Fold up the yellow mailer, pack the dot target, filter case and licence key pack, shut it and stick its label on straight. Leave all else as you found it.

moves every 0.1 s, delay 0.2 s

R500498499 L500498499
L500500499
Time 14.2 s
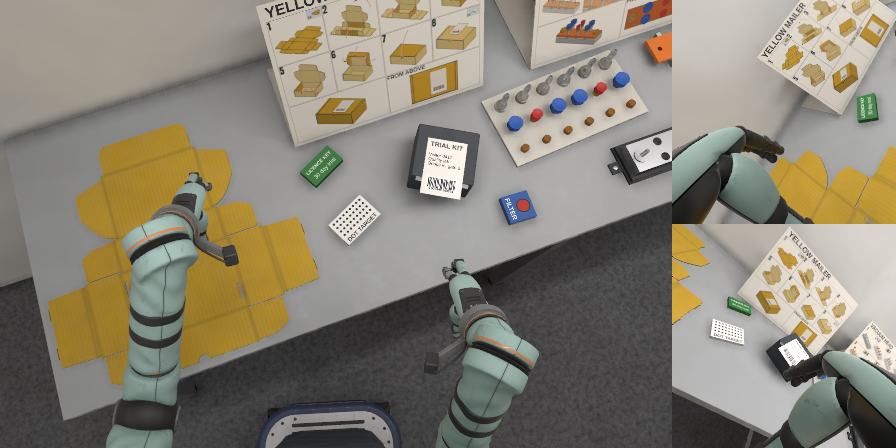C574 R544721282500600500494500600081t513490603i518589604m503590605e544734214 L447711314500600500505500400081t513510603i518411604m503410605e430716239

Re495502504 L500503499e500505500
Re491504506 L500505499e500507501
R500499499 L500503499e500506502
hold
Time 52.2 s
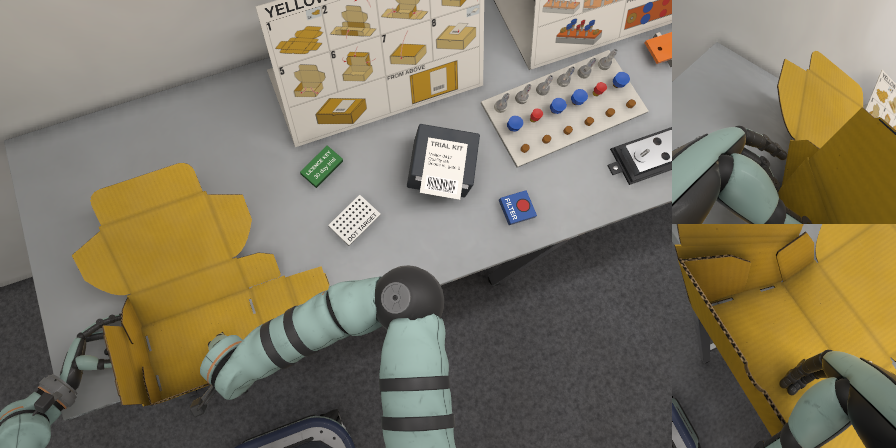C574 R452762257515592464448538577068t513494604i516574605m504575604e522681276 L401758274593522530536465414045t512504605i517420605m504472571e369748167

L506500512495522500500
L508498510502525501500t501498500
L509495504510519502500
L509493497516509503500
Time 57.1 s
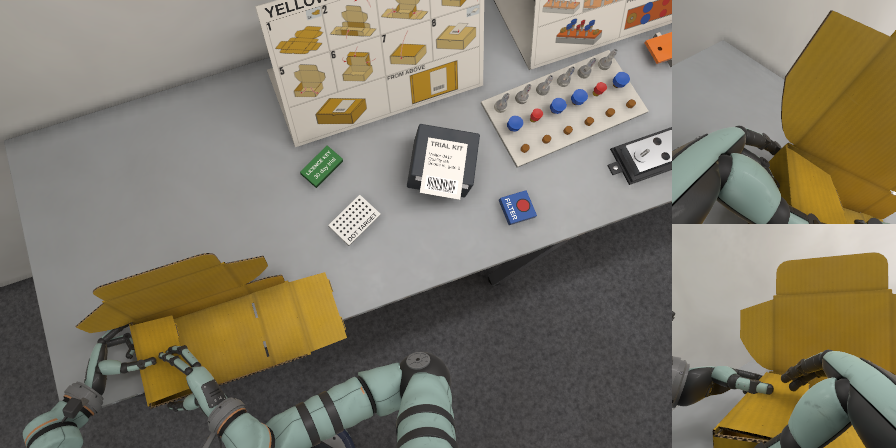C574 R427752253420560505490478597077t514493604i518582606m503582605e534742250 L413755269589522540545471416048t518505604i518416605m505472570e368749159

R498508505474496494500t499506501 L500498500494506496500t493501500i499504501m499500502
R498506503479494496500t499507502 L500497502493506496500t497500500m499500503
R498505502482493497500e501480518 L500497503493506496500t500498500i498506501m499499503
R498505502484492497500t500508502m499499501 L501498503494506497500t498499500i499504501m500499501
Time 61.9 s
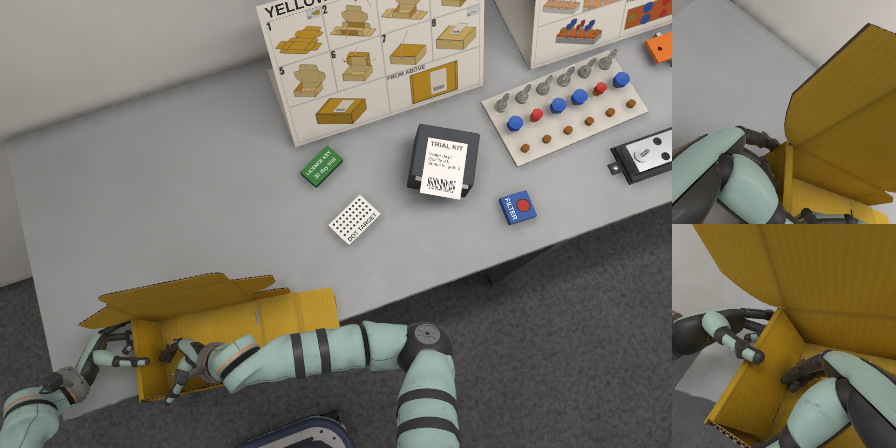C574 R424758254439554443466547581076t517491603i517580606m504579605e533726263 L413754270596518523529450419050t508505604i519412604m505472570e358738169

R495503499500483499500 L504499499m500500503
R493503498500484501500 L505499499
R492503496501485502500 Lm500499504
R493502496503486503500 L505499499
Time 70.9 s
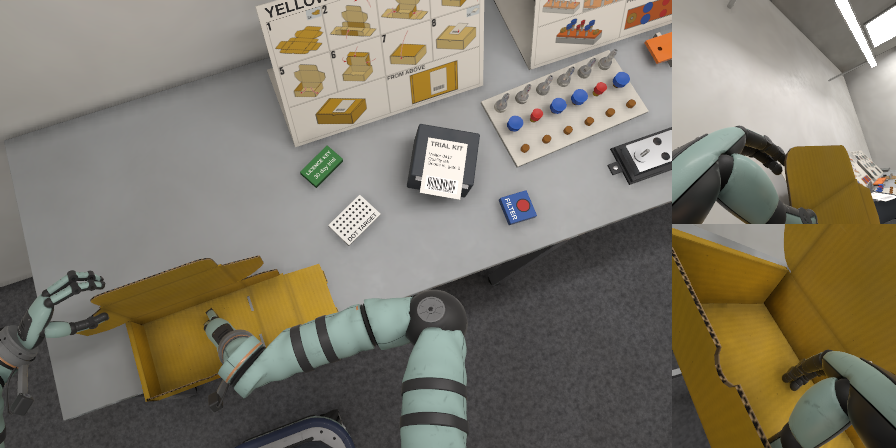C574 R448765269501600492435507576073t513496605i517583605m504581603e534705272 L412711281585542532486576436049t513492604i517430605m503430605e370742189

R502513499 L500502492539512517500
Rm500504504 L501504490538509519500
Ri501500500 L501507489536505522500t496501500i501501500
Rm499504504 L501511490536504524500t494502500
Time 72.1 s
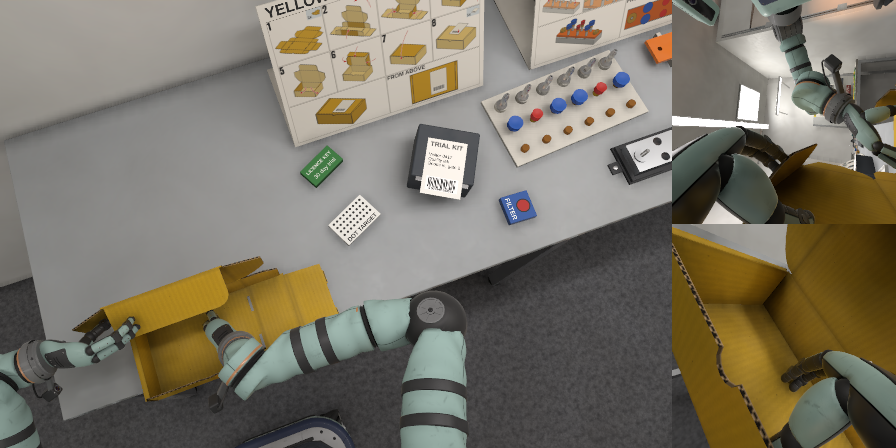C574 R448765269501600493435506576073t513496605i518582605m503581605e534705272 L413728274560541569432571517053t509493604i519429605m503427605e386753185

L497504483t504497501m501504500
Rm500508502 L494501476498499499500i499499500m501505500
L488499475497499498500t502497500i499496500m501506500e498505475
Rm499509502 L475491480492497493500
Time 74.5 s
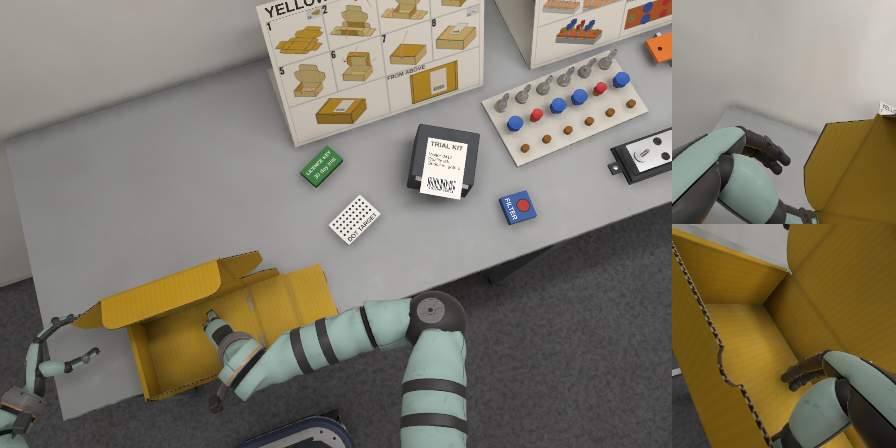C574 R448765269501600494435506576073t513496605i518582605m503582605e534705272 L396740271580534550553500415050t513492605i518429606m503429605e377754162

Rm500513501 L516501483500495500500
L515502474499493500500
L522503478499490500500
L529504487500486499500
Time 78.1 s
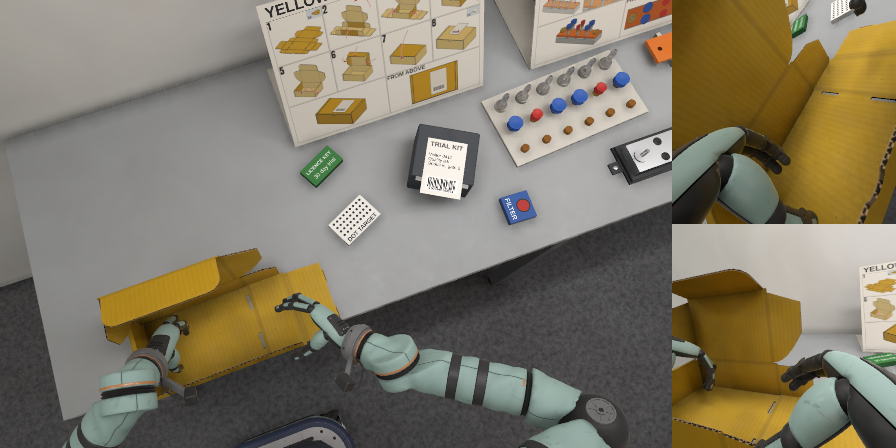C574 R479748272417553483473487595073t512496605i518582605m503583605e589714230 L429761266504599487501487401050t513492605i518430605m503429605e384746196

L500511499
L500511498
hold
Li500498501
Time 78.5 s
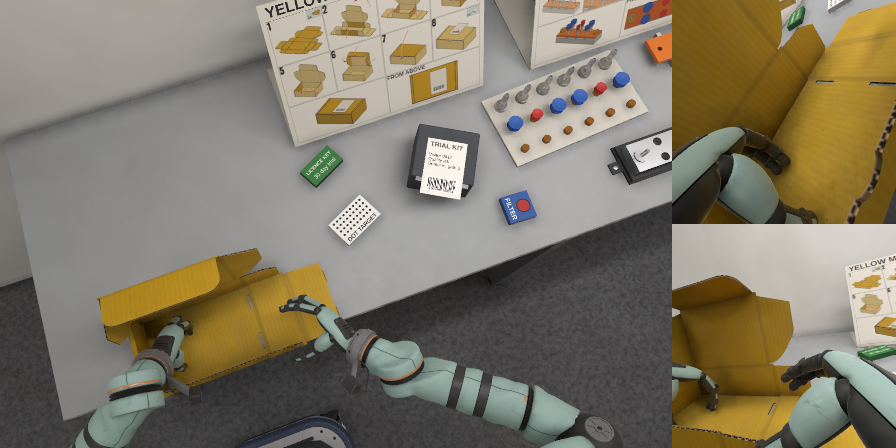C574 R480748272415550485475487596073t512496605i518582605m503583605e589715229 L429765266504599490501490401049t513492605i518431605m503431604e384747194

Lm501498502
Lm501497503
hold
R498499501 Li500496502m501496503
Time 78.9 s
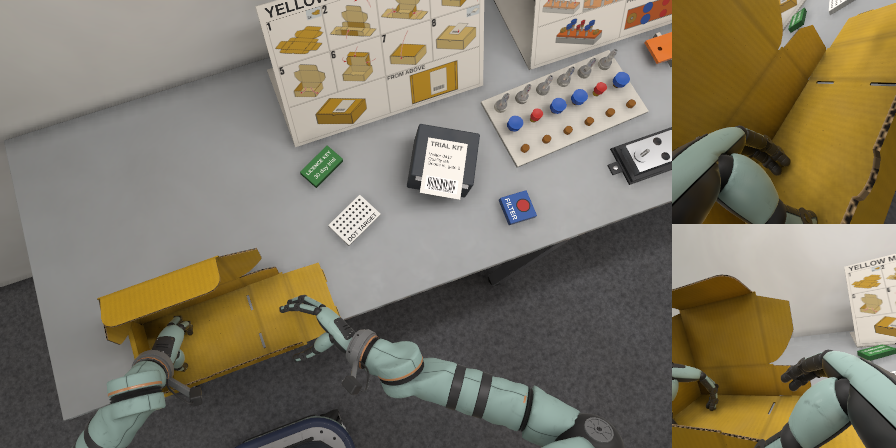C574 R479748272415550485475487596073t512496605i518582605m503583605e588715229 L429765266504599491501491400049t513492605i518431605m503431604e384747194

Li500496501
Lm501495503
Lm501495502
Li500495500
hold
Re500504497 Lm501495502
Re499511492 Lm501494502
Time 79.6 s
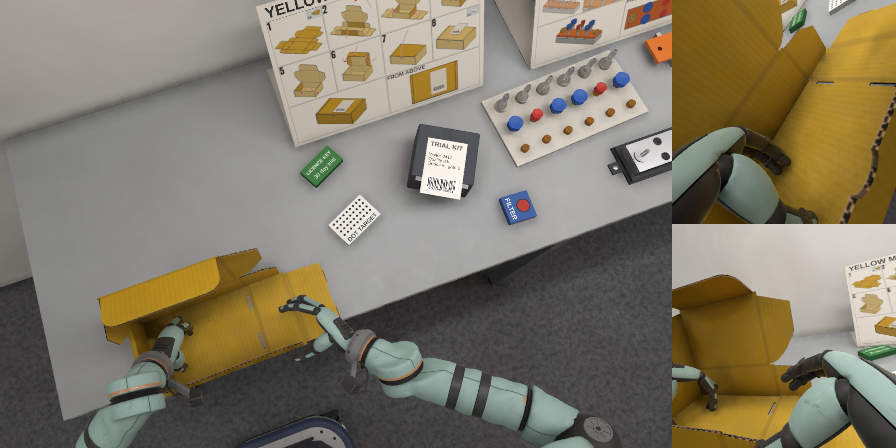C574 R479748272415550485475487596073t512496605i518582605m503583605e588715229 L429765266504600491501491400049t513492605i518431606m503430605e384747194

Re498516488 Li500495500
Re496520485
Re495523483 Li500494500
Re492527481 Lm502494503
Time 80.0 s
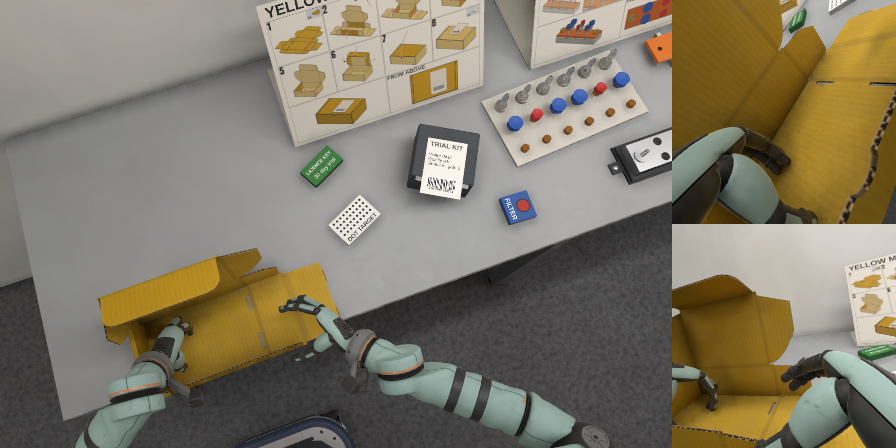C574 R479748272415550485475487596073t512496605i518582605m503583605e587722224 L429765266504600491501491400049t513492605i518430606m503430605e384747194

Re488531478
Re482535474
Re475540470 Lm502493503
R498499501e466543468
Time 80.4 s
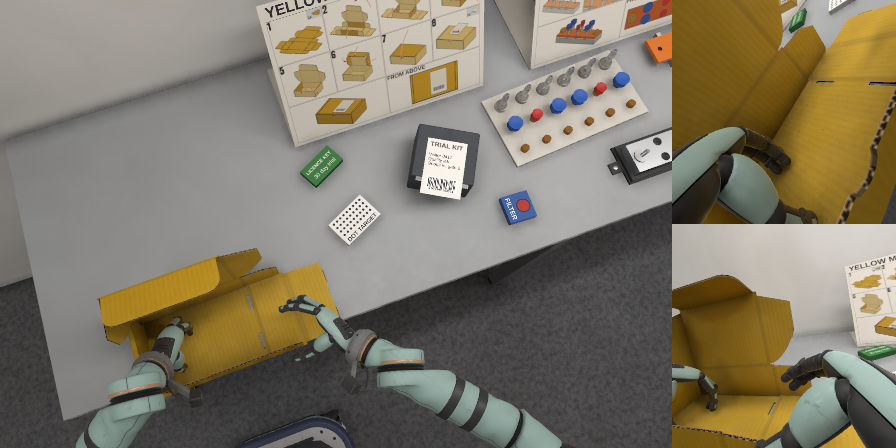C574 R479748272415550485475487596073t512496605i518582605m503583605e582735215 L429765266504600491501491400049t513492605i518430606m503430605e384747194

Re456543468
Re453537471 Li499494500
Re470520484 Li499494499
hold
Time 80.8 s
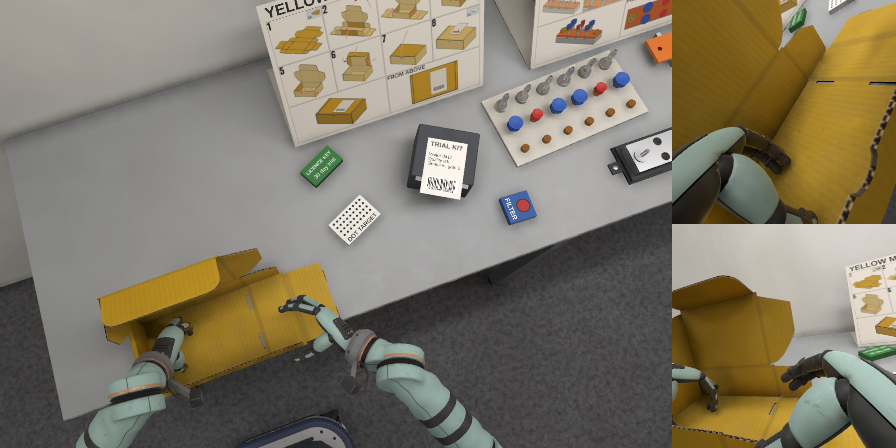C574 R479748272415550485475487596073t512496605i518582605m503583605e565753201 L429765266504600491501491400050t513492605i518430606m504430605e384747194

Li499494499
Lm501492503
R500500501i499499500 Li499497500
R499513502496499501500t500503501i499497501m500499500 Li500498500
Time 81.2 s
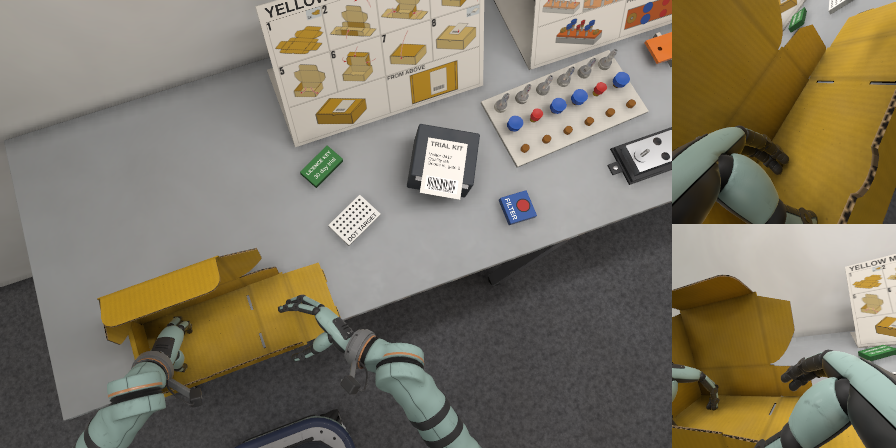C574 R479748272415550485475487596073t512496605i518582605m503583605e562754200 L429765266504600491501491400051t513492605i517426605m504430605e384747194

R498533503490499503500t500512501i499492501m500496500e496502496 Li500499500m501491503
R495534509489499503500t500504501i500497501m500499500e492504502 Li500500501
R491519517493500501500t500512501i500492501m500496500e490504515 Li500501500
R481507523497500500500t500495499i500504499m500501500e483506524
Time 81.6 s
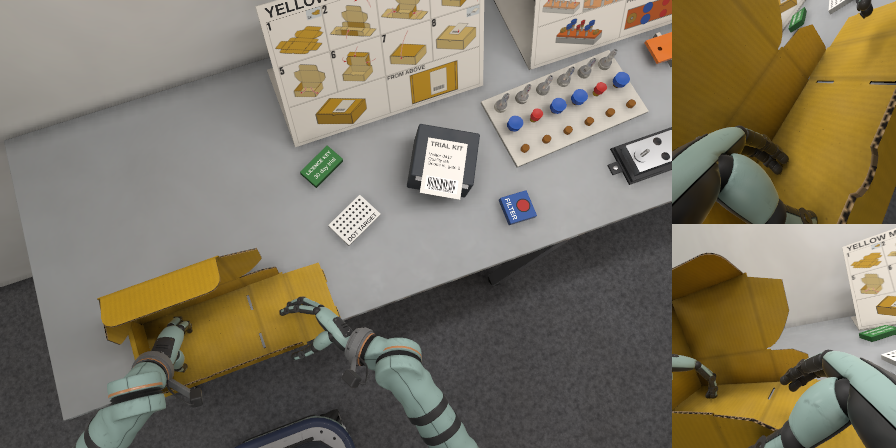C574 R478758274413545478474496596062t513503606i517576606m503580605e560755200 L429765266504600491501491400052t513492605i517426605m504430605e384747194

R468501526t500494498 Li500502500m501491503
R460499517t500492498 Li501503501
R458499501t500495499 Li501503501m500490504
R465499486t501498499 Li501503501
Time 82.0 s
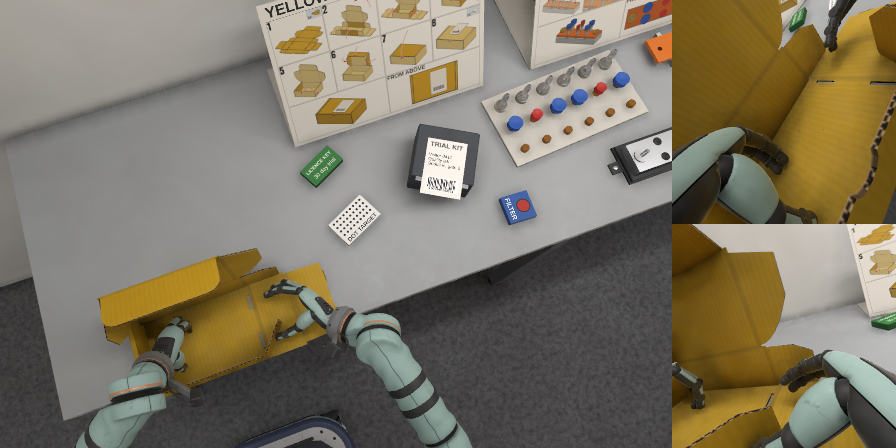C574 R466760283413544476473499596071t512497604i517580605m503581605e551758211 L429765266504600491501491400051t513492605i517427605m504431605e384747194

R475499476e480509480 Li501503500m500488503
R493499487t502501500 Li501504500
R513499510 Lm500487503
R531499527500499501500
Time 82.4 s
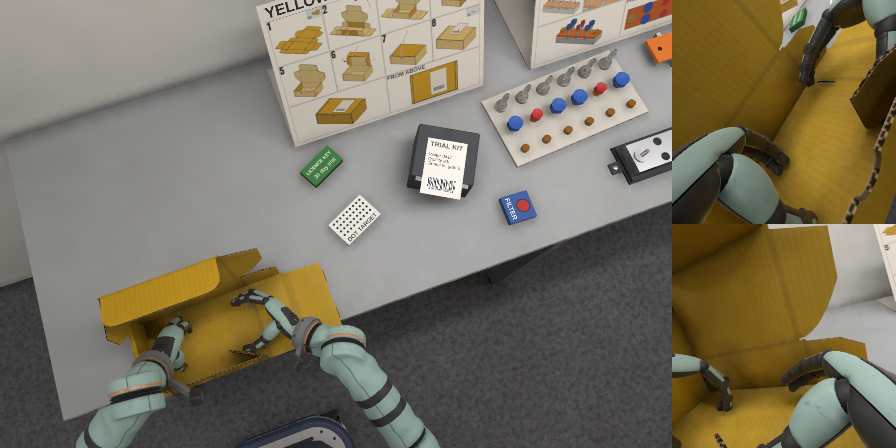C574 R456760276413544477474499597071t513497604i517580605m503581605e543761207 L429765266504600491501491400050t513492605i518429605m504430605e384747194

R545499534499498502500e532485521
R549498534498497503500t499501501e529484519 Lm500488503
R544497530497497505500
R529496528495497506500 Li500499500
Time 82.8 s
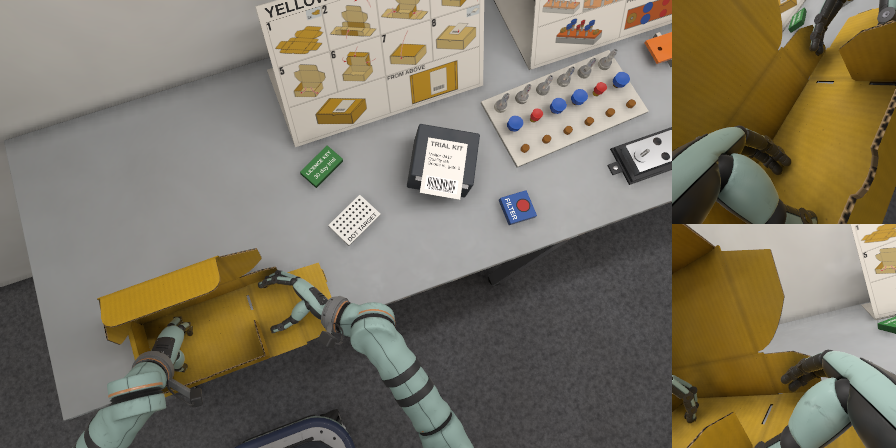C574 R474759289413542474471499596072t513497604i517580605m503581605e555755216 L429765266503600491501491400049t513492605i518431605m503430605e384747194

R511495526492498505500t500501500 Lm500487503
R490496515493500503500
R472498501 Li500499500m501487503
R470498487495502498500 Li500498500m501486503
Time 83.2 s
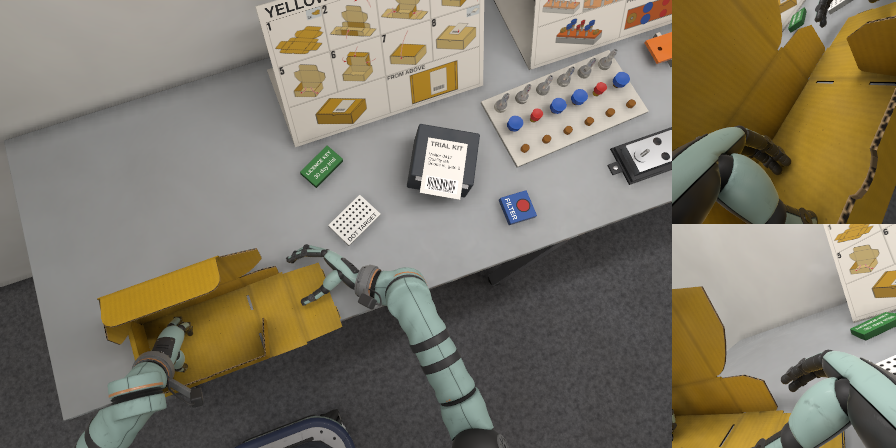C574 R480758298411532468468506595070t513498605i517580605m503581605e557751225 L429765266503600491501491400049t513492605i518431605m503430605e384747194

R479495477490504495500
R485490469482507489500e514494497 Li499497500
R487486465473511484500e514489508 Lm501485503
R481487468471513483500m500499500e504489520
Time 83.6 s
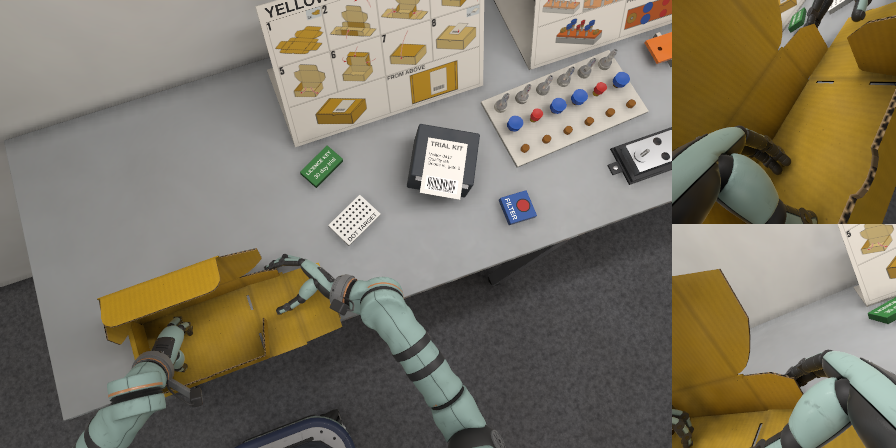C574 R469755289412535468475523594071t513498605i517581605m503582605e558750224 L429765266503600491501491400049t513492605i518430605m503430605e384747194

R468491478478511487500i501499500m500498500e484494529 Lm501485503
R460494489486507491500e471498529 Li500498500
R460497499492503496500e466501523
R476499503
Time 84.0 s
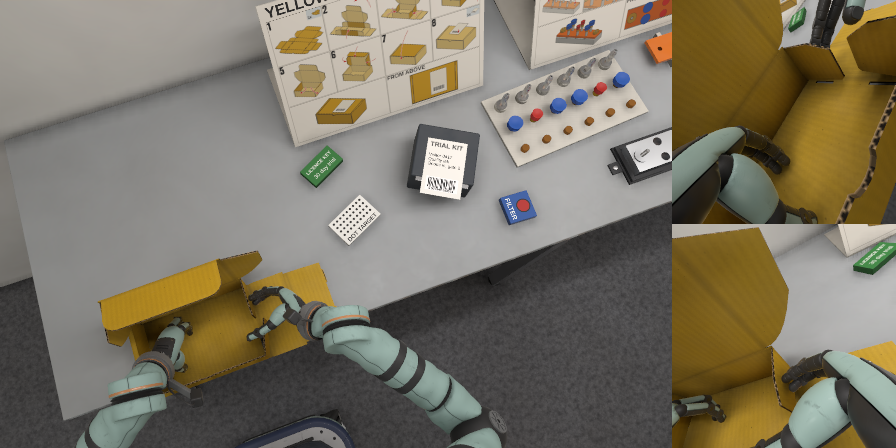C574 R457752278414542469498556583071t513498605i518581605m503581605e553748234 L429765266503600491501491400050t513492605i517430605m503430605e384747194

R506500501500499500500i500499501 Lm501485503
R531499501503499502500
R546498504508498505500
R551499506515497509500e540500459 Lm500484503
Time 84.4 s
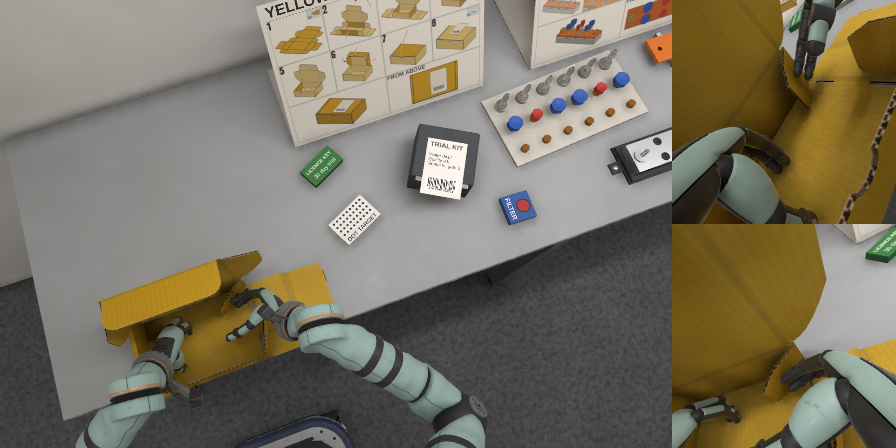C574 R458751279414541469498556583070t513498605i518580606m503580605e554747234 L429765266504600491501491400050t513492605i518429605m504430605e384747194

R551501507522499513500i500501500e532505444
R547506500525502514500e523508433
R541512483524505513500e514508423
R535518466521508510500e507504414
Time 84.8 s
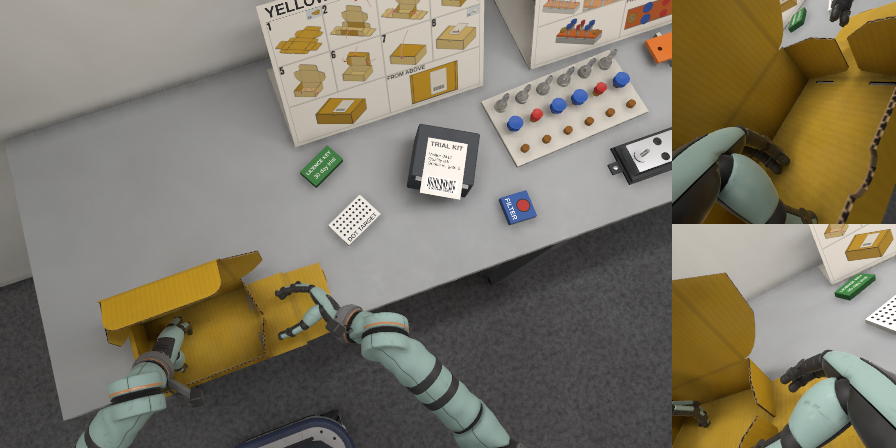C574 R480752280408534480489528595070t513498605i518581606m503580605e568748211 L429765266504600491501491400050t513492605i517429605m503430605e384747194

R528523453518510507500e501495410 Li501499500
R521524450516509505500e490489415 Lm501484503
R512515469510506502500
R504505491 Li500501500
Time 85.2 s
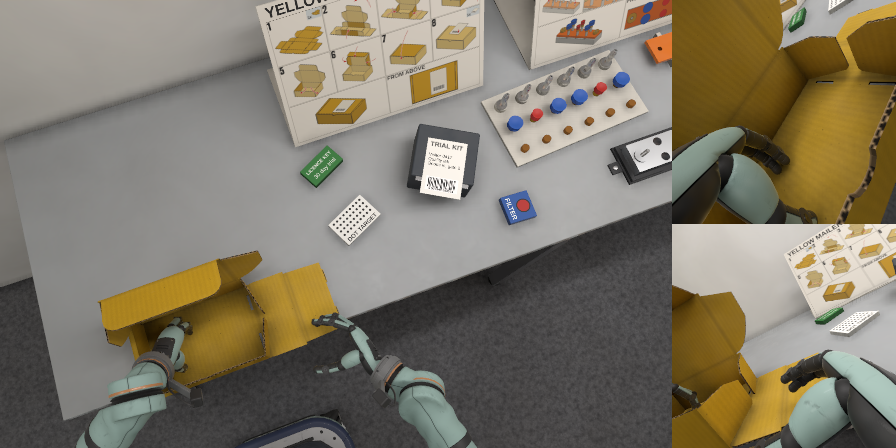C574 R493761262404527501500498600070t513498605i518581606m503580605e568747174 L429765266503600491501491400051t513492605i518428605m503429605e384747194

hold
hold
hold
hold
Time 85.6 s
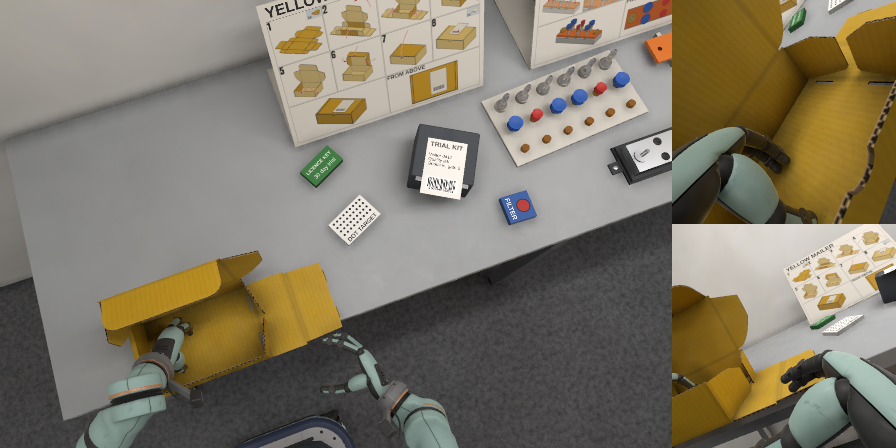C574 R494762259404527504502495600070t513498605i518581606m503580605e567746169 L429765266503600491501491400051t513492605i518429605m503429605e384747194

R499500502
R499501503
hold
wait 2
Rm500487500
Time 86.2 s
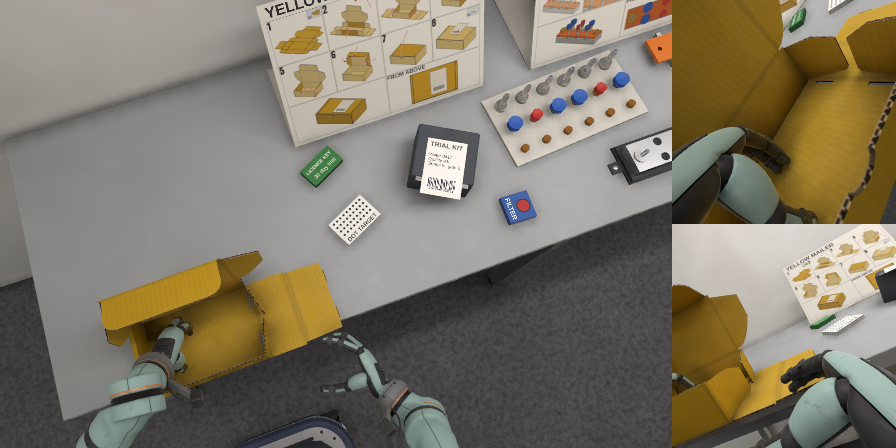C574 R494762259404527503502495600070t513498605i518581606m503580605e567746170 L429765266503600491501491400051t513492605i518429605m503429605e384747194

Rm500486501
Rm499485500
Rm500483496 Lm501485502
Rm501483495
Rm501484494
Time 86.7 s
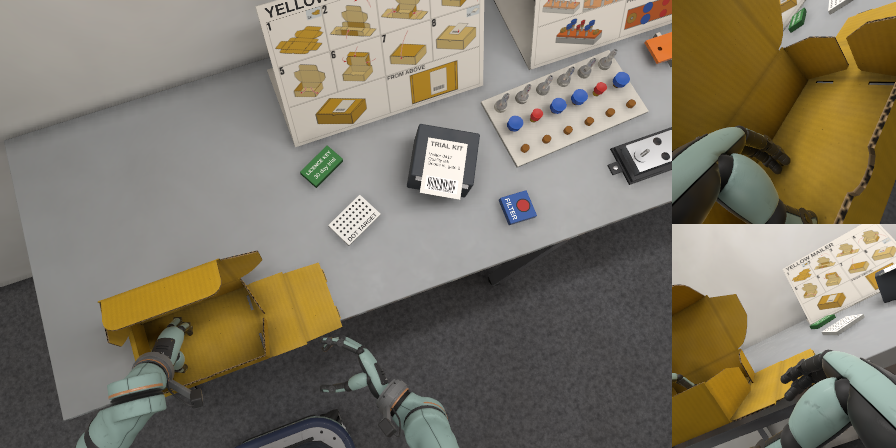C574 R494762259404527503502495600061t513498605i518581606m503563605e567746170 L429765266503600491501491400051t513492605i518429605m503429605e384747194

Rm501485492
Rm500486491
Rm500487490
Rm501488489
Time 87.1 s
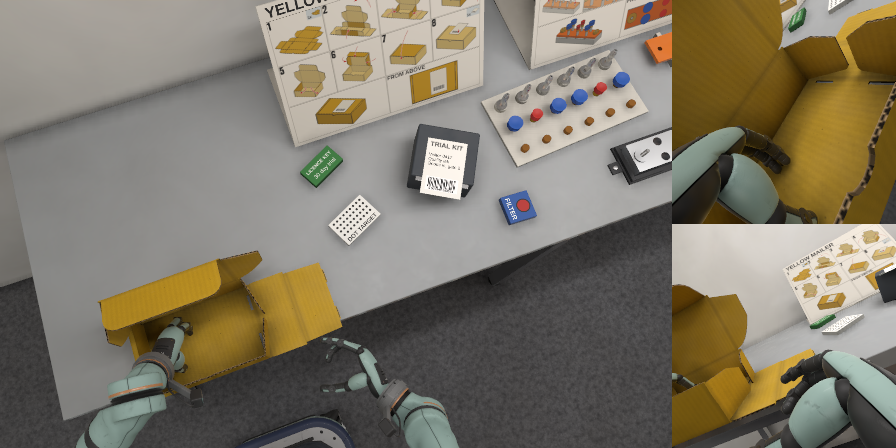C574 R494762259404527503502495600051t513498605i518581606m504543596e567746170 L429765266503600491501491400051t513492605i518429605m503429605e384747194

Rm501489488
Rm500492489
R499501501500501500500m500495491
R498510497500502501500m500498493
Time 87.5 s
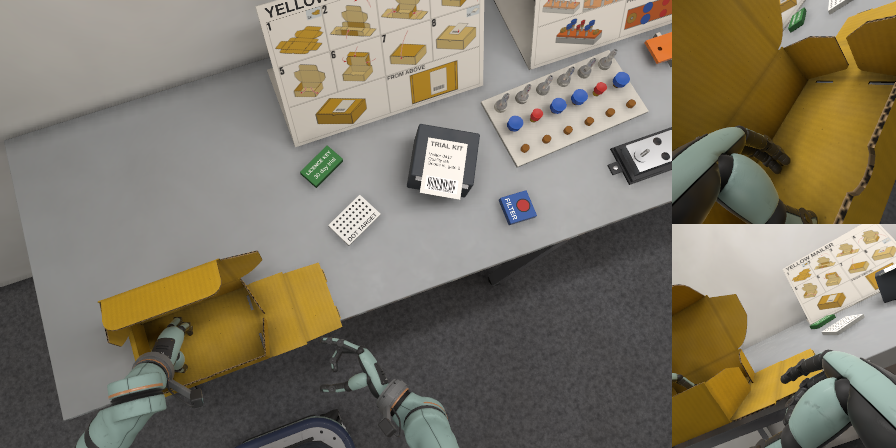C574 R494762259404527503502495600044t513498605i518581606m505529582e567746170 L429765266503600491501491400051t513492605i518429605m503429605e384747194

R496520494499503502500m500500494
R492527496m500501495 Lm501485503
R489530500500501500500m500501496
R483522504 Lm501486503
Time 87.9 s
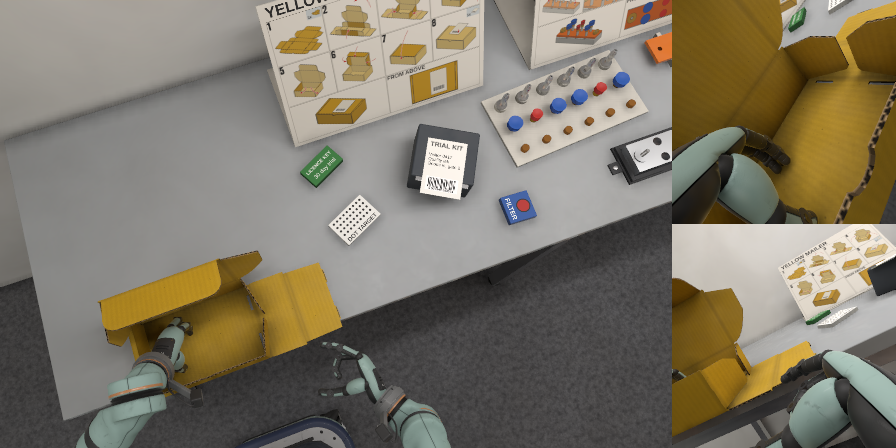C574 R493770257403524507506496600044t513498605i518581606m505527573e560749165 L429765266503600491501491400051t513492605i518429605m503429605e384747194

R479512506
R480505507
R484500508
R491491505499498500500
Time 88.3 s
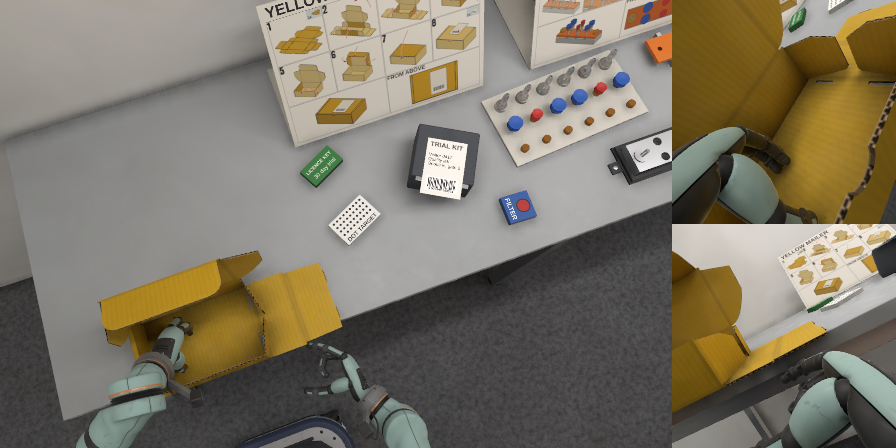C574 R485777259403524507506495600044t513498605i518581606m505528571e553753168 L429765266503600491501491400050t513492605i518429605m504429605e384747194

R497483503499497500500
R500479502500495500500e515497509
R500476503500493500500e517497513
R497475508500488499500e522497529 Lm501486503
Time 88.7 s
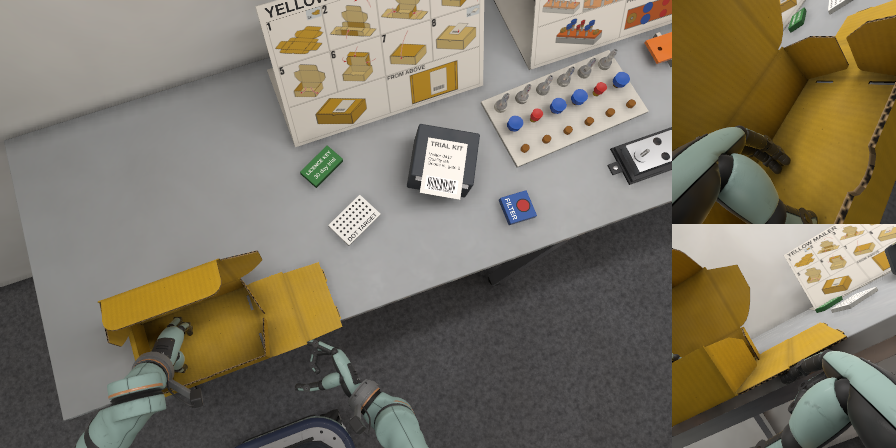C574 R483771260403525502501496600044t513498605i517581606m505528571e557753172 L429765266503600491501491400050t513492605i518429605m504429605e384747194

R493476514500483498500i501501499
R487479520500482499500 Lm500487503
R482482523499483499500
R480485522498485499500 Lm501488504
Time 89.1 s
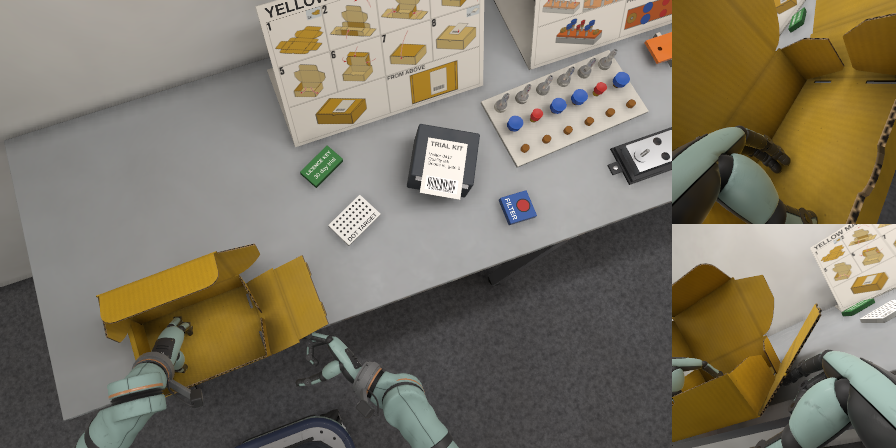C574 R480761264405526481479496598043t513498605i516579606m505528571e566751189 L429765266503600491501491400051t513492605i518429605m503428605e384747194

R478489523497489499500 L499511499
R475493537495496498500i501501500
R473497551493502497500
R478500547493504497500e478499542 Lm501488503
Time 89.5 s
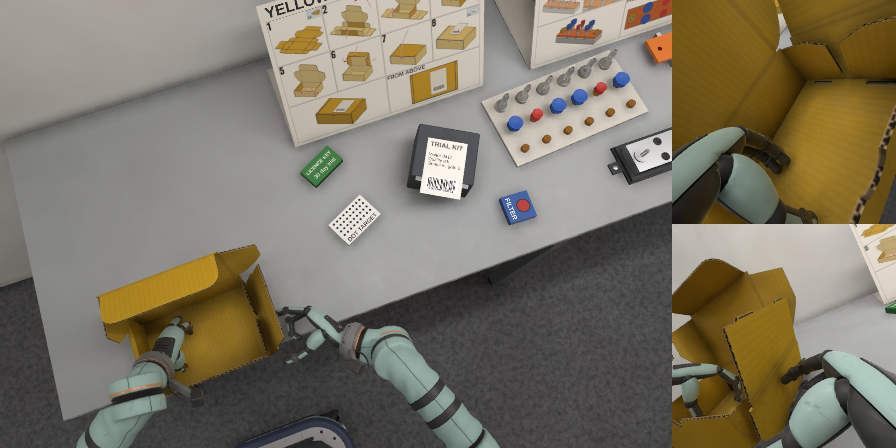C574 R471756276410526465464502593044t513498605i517580605m505528571e565750213 L429765266503600491501491400051t513492605i518429605m503429606e384747194

R484502535495504497500
R487502524497500498500
R488501516497494498500
R487501508498485498500
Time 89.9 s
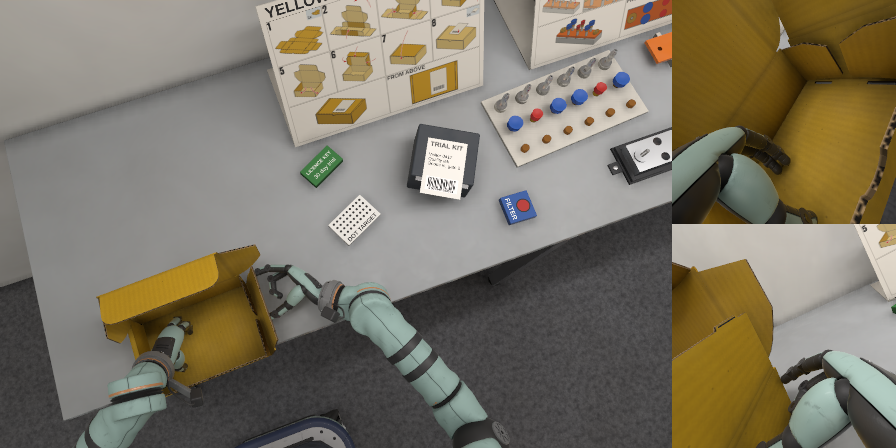C574 R464757292410526464466510593045t512496604i518580605m505528571e557749229 L429765266503600491501491400050t513492605i518429605m503429606e384747194

R486500501500478499500 Lm501488502
R490499496501482501500
R495499494501491500500
R498498495496497497500 Lm501487503
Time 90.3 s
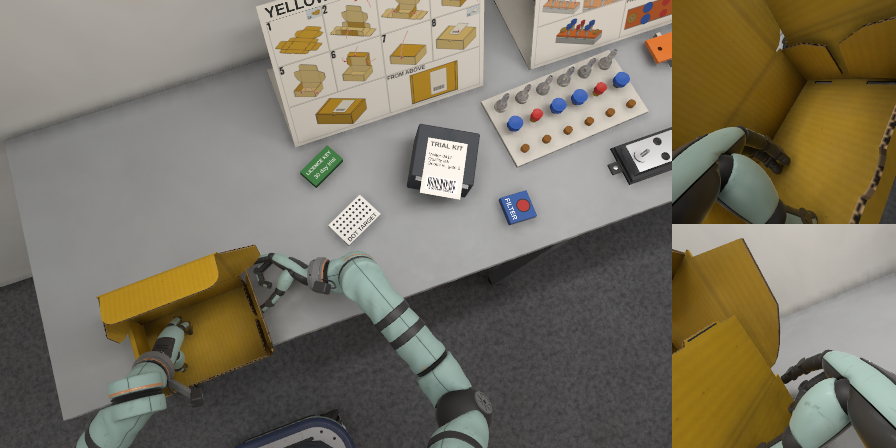C574 R459757292423526442443511581045t512497604i518581605m505528571e550746240 L429765266503600491501491400050t513492605i518429605m503430605e384747194

R498495497489498492500
R496490501478495485500
R494486503470494480500
R495488502473504483500
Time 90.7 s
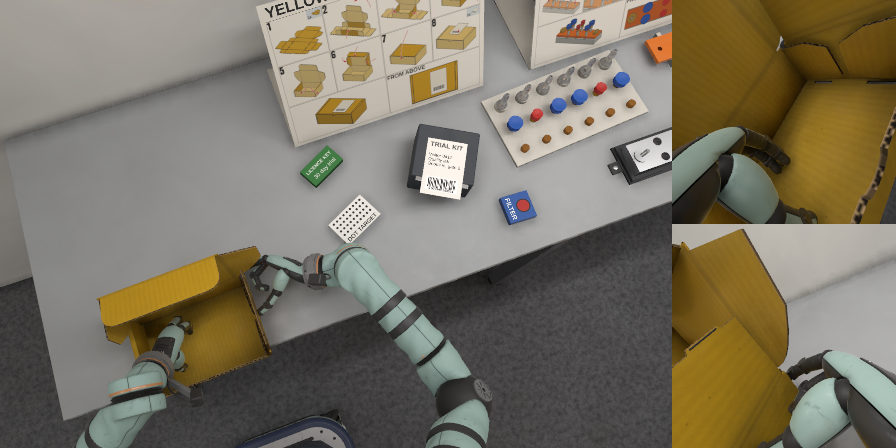C574 R458755291430523432440533573045t511498604i518582605m505528571e551739247 L429765266503600491501491400051t513492605i518429605m503429605e384747194

R496493499483515488500
R496498495494523495500 Li499500500
R496502492502528500500e524510477 Lm501486503
R496504491510525504500
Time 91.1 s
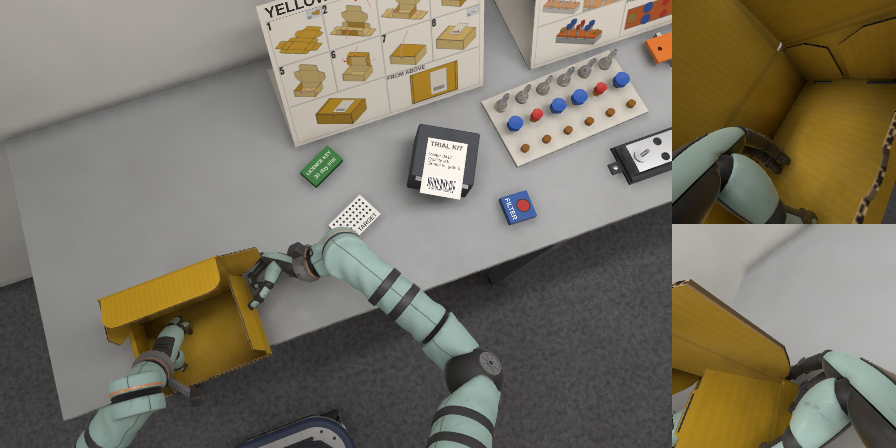C574 R457752291421517440461561569045t510497604i518581605m505528571e556731252 L429765266503600491501491400050t513492605i518429605m503430605e384747194

R496505491516519505500
R498507493517513504500t498502500
R499508495517508503500t495501500
R500509497517502502500t493499500
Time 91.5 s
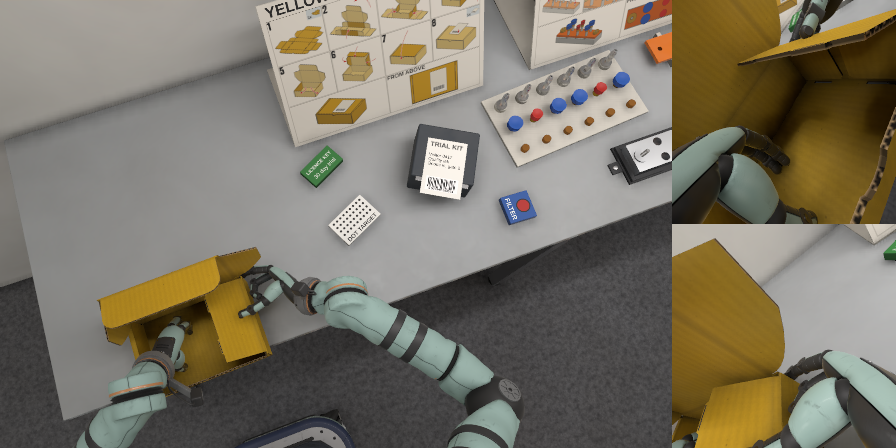C574 R456754289407520469480545587046t517497604i518582605m505528571e562739240 L429765266504600491501491400050t513492605i517429605m503429605e384747194

R500509498516498501500t492496499i500499500
R500507499510499501500t491496499i501500500
R500506500505500500500
Lm501487504
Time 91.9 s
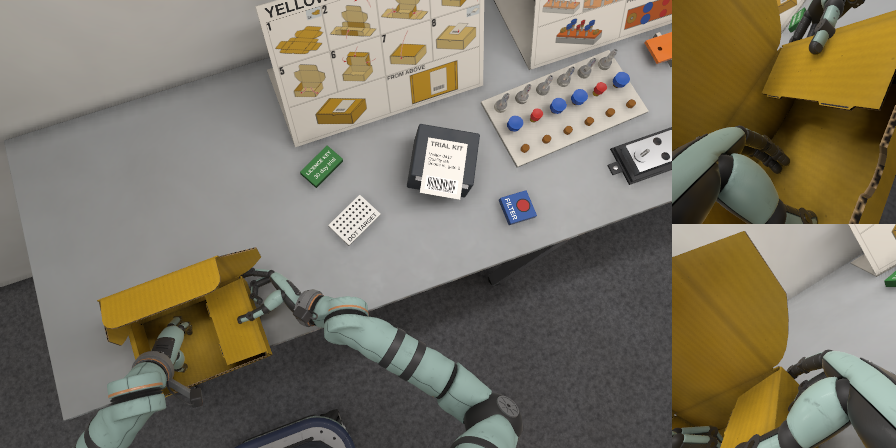C574 R456756288406523474480526594047t523495604i519583605m505528571e562742236 L429765266504600491501491400051t513492605i517429605m504429605e384747194

R500505499 Li500501501
L499510499t500503500i501497501m501484503
L498507500t500509500i501491500m501477501
L497503501t500511500i500488499m501473499
L496494502497499499500m501471498
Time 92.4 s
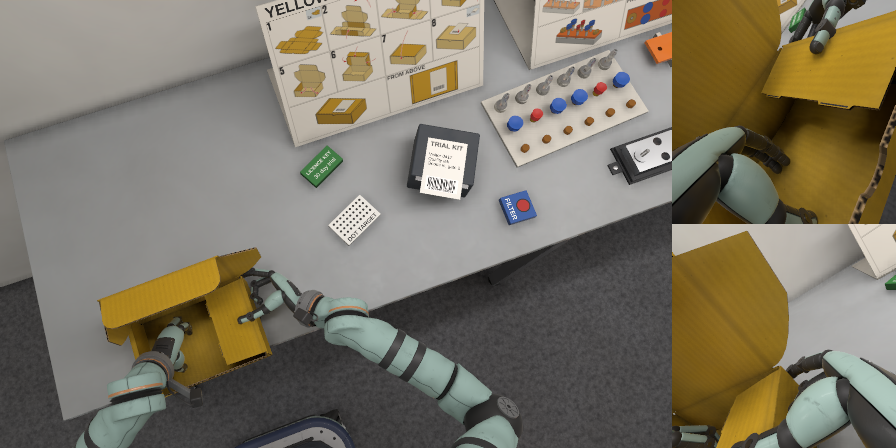C574 R456756288406523474480526595048t524495604i520583605m505528571e562742236 L429765266504600491501491400052t513493605i518428606m504429605e384747194

L497483503m500473497
L499467503498500499500i500499500m499497498
L501458501500499498500m499513501
L511469497506495493500m499516501
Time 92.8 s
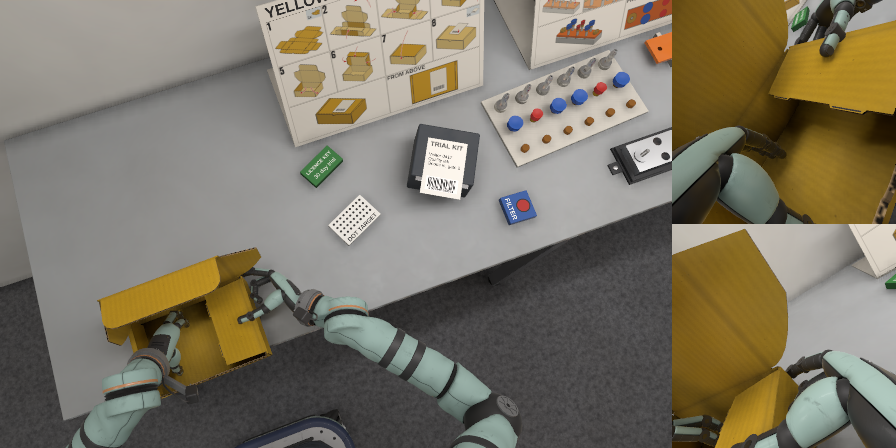C574 R456756289406523474480526594051t524492603i520583605m505528571e562742235 L428760267504599488501488401081t513503605i517418605m505401604e384745198

L521486495512490487500
L530494492520485480500m500505500
L536495490526480473500m500502500
L535494488529479470500
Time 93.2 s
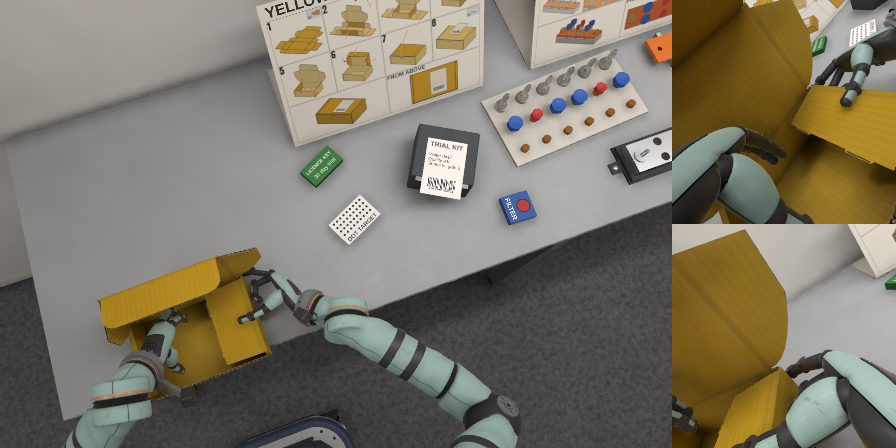C574 R456756289406523474480526595050t524493604i520583605m505528571e562742235 L435749267520598503512501401074t513503605i518418605m504416605e388749194

L532493486530480471500e520525445
L528495486527484476500e520518452
L523499490522489483500e517511462
L517510496518496493500
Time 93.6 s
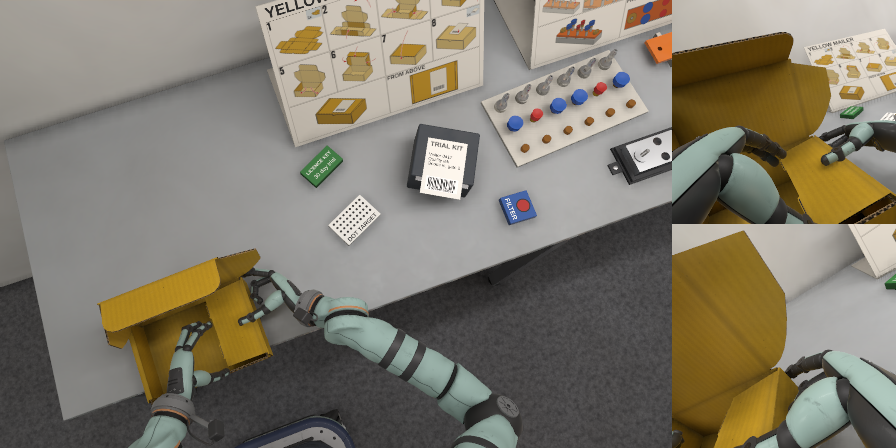C574 R456756288406523474480526595051t524491603i520583605m505528571e562742235 L450745263549571551547527416073t513503605i518418605m504418605e398760172

L512519501514501502500
L506515501508502503500
L502504499503501501500
hold
